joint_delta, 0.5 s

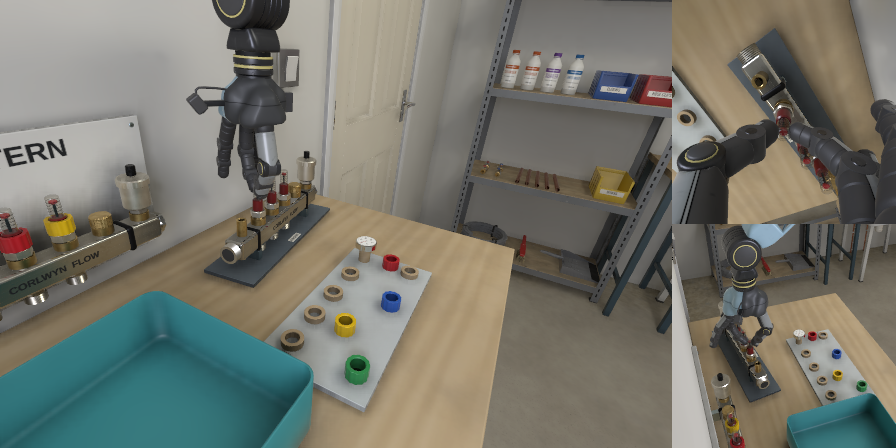R joints 9 48 12 83 -12 50 27, 835 -21 147, 0 0 -100, 94 -35 0, 9, tips 0 -17 175, 30 96 176, 0 15 178, -30 95 177. Torso joints 623. Camera 383 385 378, 50 -74 -45, -80 -59 7

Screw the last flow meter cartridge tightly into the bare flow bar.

R476496464501528498613505t500497500i500500500m500503500r500500500
